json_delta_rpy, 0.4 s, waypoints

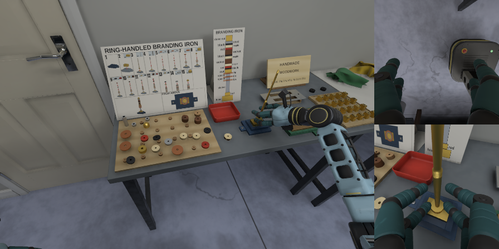R 569 -405 851, 77 31 -56, 37 -93 0, 26, tips 19 -21 131, 19 21 131, -19 18 133, -19 -16 133. L 250 369 789, 0 0 -100, 0 -100 0, 112, tips 19 66 131, 19 -66 131, -19 -66 131, -19 66 131. Base. Head -12 45. Camera 130 -17 1303, 69 -15 -71, -21 -98 0

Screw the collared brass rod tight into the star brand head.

{"right": {"position": {"x": 0.6, "y": -1.4, "z": 2.2}, "rotation": {"roll": 0.6, "pitch": -1.1, "yaw": -46.8}, "thumb": {"thumb_x": 0.0, "thumb_y": -0.6, "thumb_z": 0.0}, "index": {"index_x": 0.0, "index_y": 0.1, "index_z": 0.0}, "middle": {"middle_x": 0.0, "middle_y": -9.8, "middle_z": -2.8}, "ring": {"ring_x": 0.0, "ring_y": 8.9, "ring_z": -3.1}}, "left": {"position": {"x": 0.2, "y": 0.0, "z": -0.2}, "rotation": {"roll": 0.0, "pitch": -0.1, "yaw": 0.0}}}
